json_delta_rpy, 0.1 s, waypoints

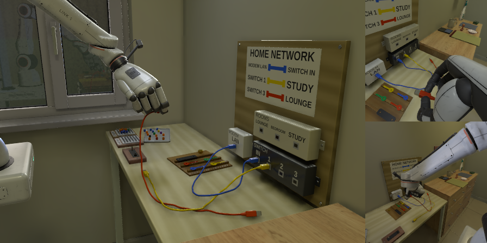R 591 40 223, 43 14 -89, 21 -98 -5, 0, tips 24 52 154, 26 82 156, 9 64 89, -15 62 79, -31 60 72. Base. Camera 262 -917 462, 38 89 -26, 92 -40 0

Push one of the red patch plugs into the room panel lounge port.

{"arm": {"position": {"x": -0.8, "y": 10.3, "z": -3.4}, "rotation": {"roll": 0.4, "pitch": 1.2, "yaw": -0.4}, "thumb": {"thumb_x": 2.5, "thumb_y": 15.8, "thumb_z": -7.3}, "index": {"index_x": 3.1, "index_y": -16.0, "index_z": -8.5}, "middle": {"middle_x": 0.0, "middle_y": -0.1, "middle_z": 0.4}, "ring": {"ring_x": -0.6, "ring_y": -0.2, "ring_z": 0.3}, "little": {"little_x": 0.3, "little_y": -0.1, "little_z": -0.1}}, "base": {"forward": 0.3, "left": -0.4, "turn_left": 0.0}}
